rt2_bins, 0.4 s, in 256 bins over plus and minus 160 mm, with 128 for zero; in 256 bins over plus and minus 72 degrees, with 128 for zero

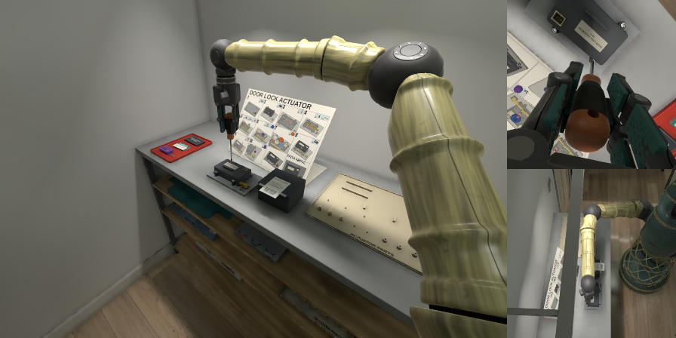R 878 -57 191, 1 -1 -100, 43 90 0, 30. Base. Camera 137 -16 490, 82 -14 -55, -17 -98 0

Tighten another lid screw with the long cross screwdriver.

0 128 132 128 129 128 46 254 128 128 128
